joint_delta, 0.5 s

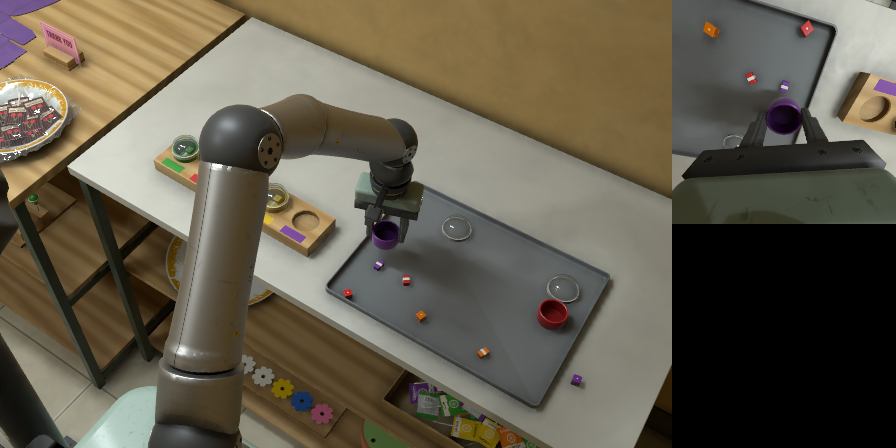R joints -25 41 -29 95 24 50 -32, 591 40 76, 0 -1 -100, -30 95 -1, 48. Torso joints 488. Base. Camera -213 -367 1181, 54 34 -77, 55 -84 1

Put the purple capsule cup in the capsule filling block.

R382499506497495503626494 B500500500
